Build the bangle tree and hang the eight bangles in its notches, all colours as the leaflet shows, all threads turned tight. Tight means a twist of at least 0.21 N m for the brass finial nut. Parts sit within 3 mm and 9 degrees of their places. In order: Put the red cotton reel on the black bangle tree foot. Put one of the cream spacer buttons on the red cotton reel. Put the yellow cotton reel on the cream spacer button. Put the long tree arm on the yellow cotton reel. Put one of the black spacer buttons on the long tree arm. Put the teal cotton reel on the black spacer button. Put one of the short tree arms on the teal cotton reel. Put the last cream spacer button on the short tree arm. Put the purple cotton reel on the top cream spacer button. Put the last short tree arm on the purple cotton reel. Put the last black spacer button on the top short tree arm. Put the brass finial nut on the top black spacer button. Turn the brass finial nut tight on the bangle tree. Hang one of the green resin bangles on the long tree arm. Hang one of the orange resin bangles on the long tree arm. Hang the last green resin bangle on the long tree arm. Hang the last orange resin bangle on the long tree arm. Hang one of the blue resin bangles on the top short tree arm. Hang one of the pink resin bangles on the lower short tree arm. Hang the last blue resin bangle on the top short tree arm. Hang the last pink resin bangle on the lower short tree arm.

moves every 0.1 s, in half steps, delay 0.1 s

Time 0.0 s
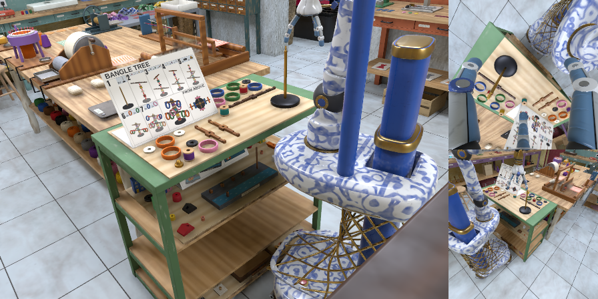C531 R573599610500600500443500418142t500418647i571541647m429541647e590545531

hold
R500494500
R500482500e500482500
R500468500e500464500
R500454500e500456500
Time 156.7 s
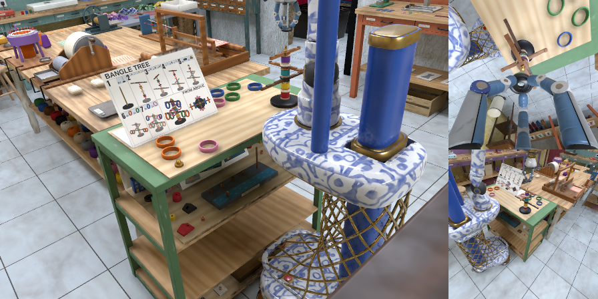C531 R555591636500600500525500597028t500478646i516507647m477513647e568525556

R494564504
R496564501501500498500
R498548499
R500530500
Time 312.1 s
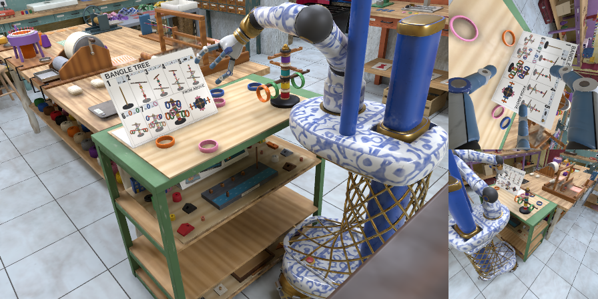C531 R476612576426567503451443566100t500442647i550529647m450528647e553563500

R402534459488520509500e486544485
R403538462488520509500e486524497
R404544464488520509500e484514503
R409552468488520509500e480510510
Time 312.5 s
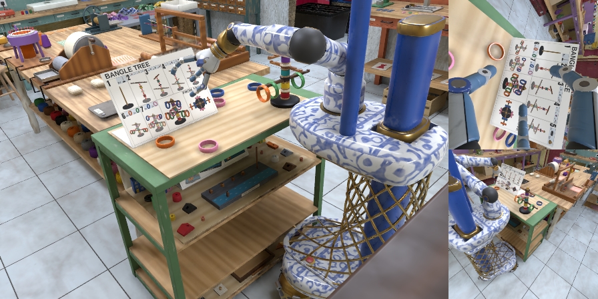C531 R454619568424564508464447577100t500442647i550529647m450528647e549573497

R415560470488520509500e475516512
R423572477488520509500e469522515
R435582481490520509500e467528516
R451594487490520511500e468538512
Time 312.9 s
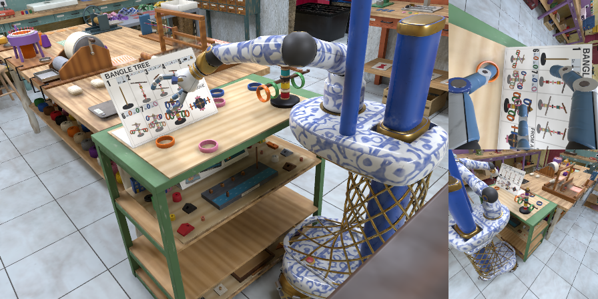C531 R435633562422561515478453585100t500442647i550529647m450528647e543577500

R469598491488518511500e472546507
R484584497491514507500e478548503
R494560500494508504500
R500532500
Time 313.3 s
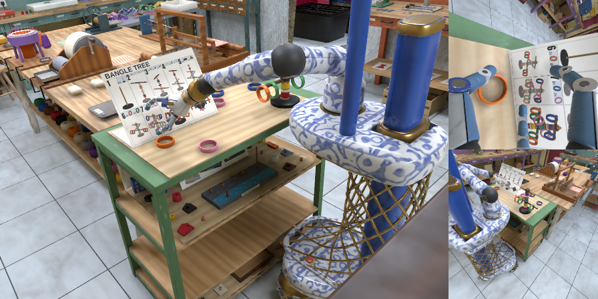C531 R427652560421558520492458591100t500442647i550529647m450528647e537585502

hold
hold
hold
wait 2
R501516496500502500500
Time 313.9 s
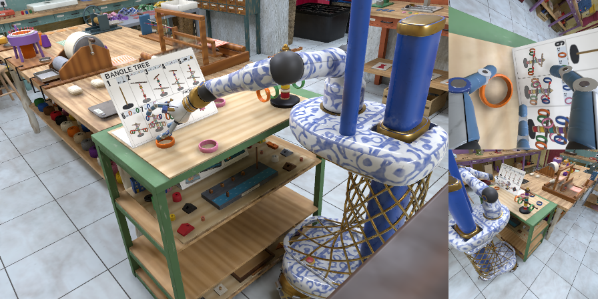C531 R427656560421557520494459591100t500442647i550529647m450528647e536589501

R502534494e497522497
R501542496e493520502
R502540501e493522502
R502530501
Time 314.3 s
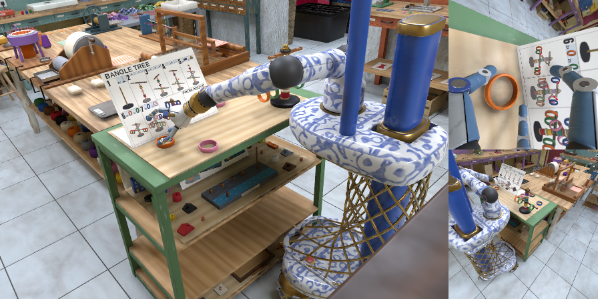C531 R427662560421557521495459591100t500442647i550529647m450528647e536593501

R500520500
R500510500
R500502500
Rm499500500
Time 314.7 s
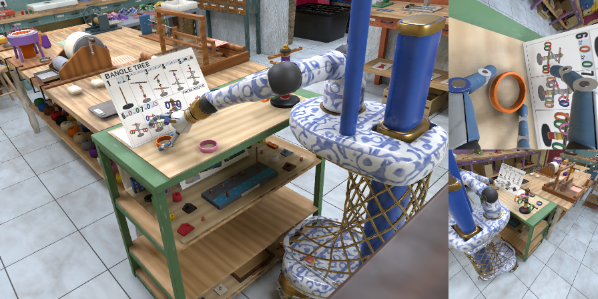C531 R427667560421557521495459591099t500442647i550529647m451529647e535596501

hold
Rt500511500
Rt500522498m513492499
Rt500513500m514491499
Rt500502500
hold
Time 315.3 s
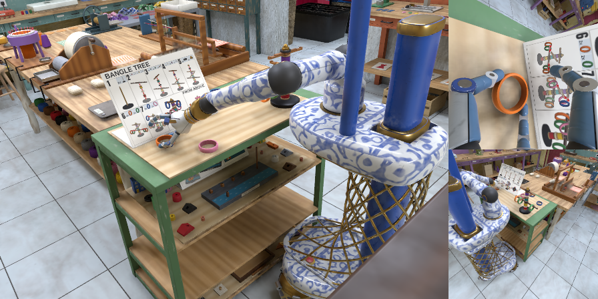C531 R427667560421557521495459591087t500455646i550529647m456528647e535596501

hold
Rt500504499
Rt500506499
Rt500507499
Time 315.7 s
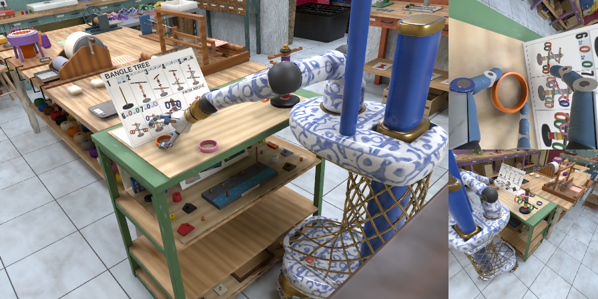C531 R427667560421557521495459591087t500451647i550529647m459526647e535596501

Rt500509499
hold
hold
R500472500
R502442501
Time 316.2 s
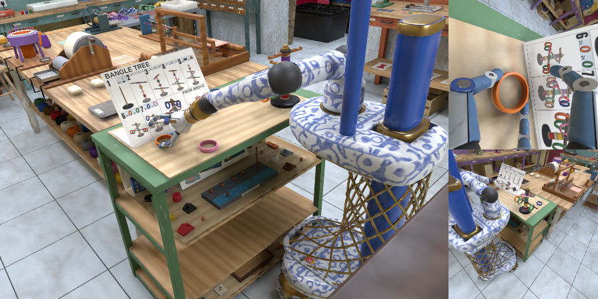C531 R427667560421557521495459591087t500453646i550529647m459527647e535596501

R511420506496502499500
R521408514490506499500
R536410523482510498500e523380538
R551414535475512498500e530374549
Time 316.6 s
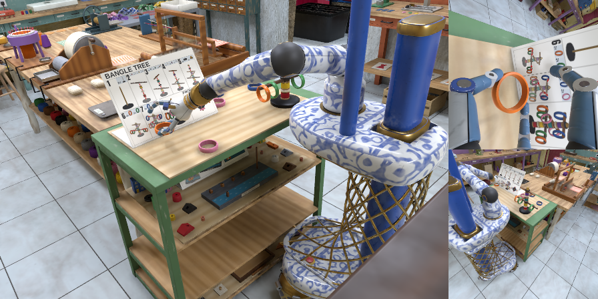C531 R430652561421558521496462593087t500453646i550529647m459527647e538581503

R561416543475514498500e539376558
R565422544475514498500
R567426545474514495500
R568430547474516495500
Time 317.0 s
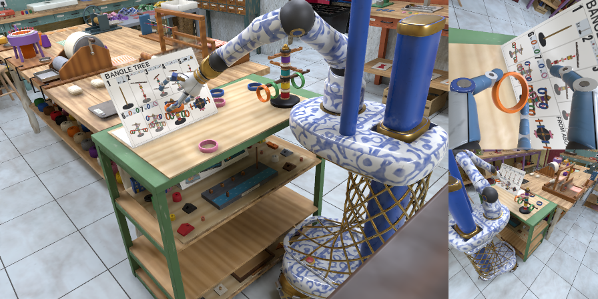C531 R442634569423562517505479598087t500453646i550529647m459527647e546555514

R572432549474516495500
R576436550474516495500
R577438552476516496500
R577440552476516496500
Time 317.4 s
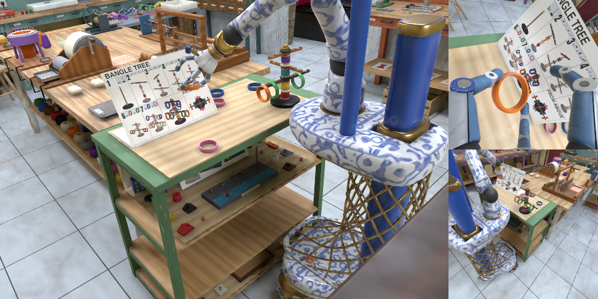C531 R458620579427567513516498599087t500453646i550529647m459527647e561535532

R579446553476516496500
R580452556477516494500e570474535
R579458558475518493500e547492493
R582460556475518493500e523504464
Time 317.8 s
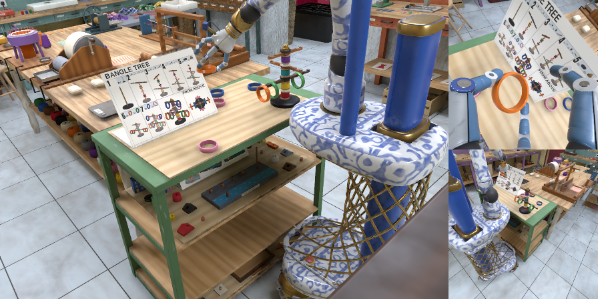C531 R475608590430571510528514595087t500454646i550529647m459528647e579525546

R585460555477518492500e507508456
R586462558477518492500e500506468
R587468560477518494500e498502487
R588470563477518494500e497500501
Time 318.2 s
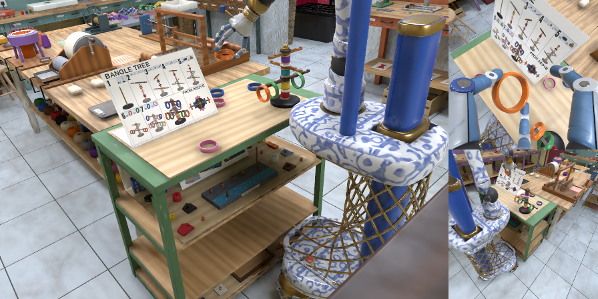C531 R493600602434575506541529587087t500454646i550529647m459528647e583526539

R589474561479518493500e497496514
R589478561479518493500e500494525
R589482561477518492500e504492537
R590486563477518492500e508492545
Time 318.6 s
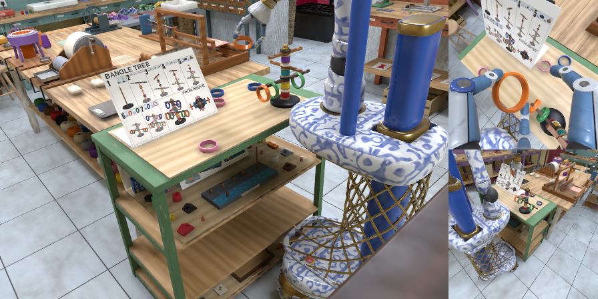C531 R512594614438578502553541575087t500454646i550529647m459528647e582525541

R588492563480520491500
R591494562480520491500
R591498562480520491500
R591504562480520491500
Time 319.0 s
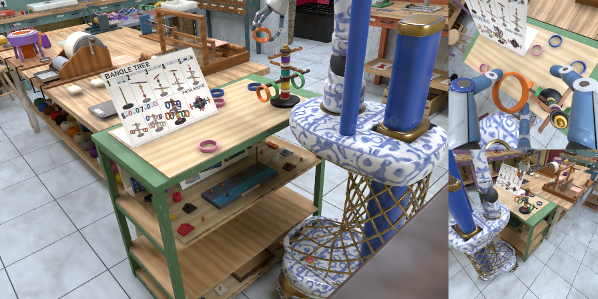C531 R532592627442581497565548559087t500454646i550529647m459528647e585523552

R591508562480520491500
R591512562480520491500
R591518562480520491500
R589522561481520489500
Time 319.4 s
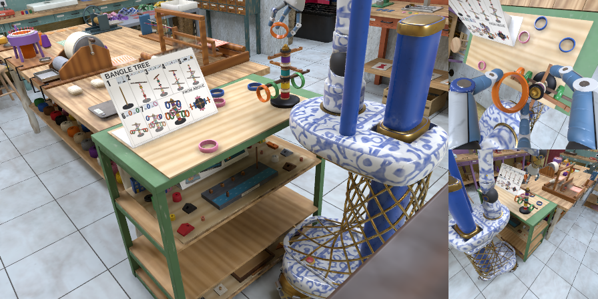C531 R551594640446584493575552541087t500454646i550529647m459528647e594523566

R587526560482520490500
R586532558482522490500
R586538558483522488500e551524565
R582542556483522488500
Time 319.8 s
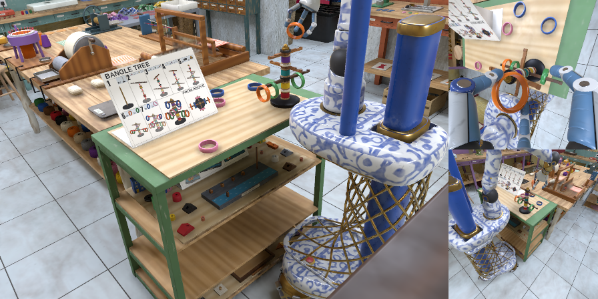C531 R571600653451586488583551521087t500454646i550529647m459528647e604526582

R581546554484522490500
R579554553485520488500
R576560550483520488500
R570568548483522488500
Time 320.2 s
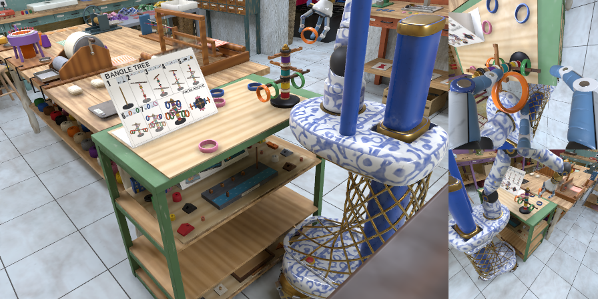C531 R588611664455588484589546502087t500454646i550529647m459528647e614533596

R566576542486522486500
R557584537486522486500
R542592525486522486500e521546550
R523598512486522486500e513540541
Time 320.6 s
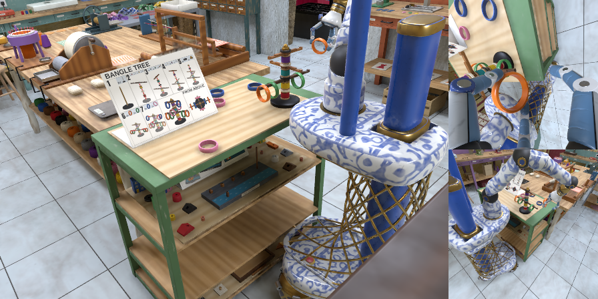C531 R602627673460589479591537482087t500454646i550529647m459528647e620544610

R496596492486522485500e498526529
R473586476488522485500
R462560470491516488500
R465534473496510494500
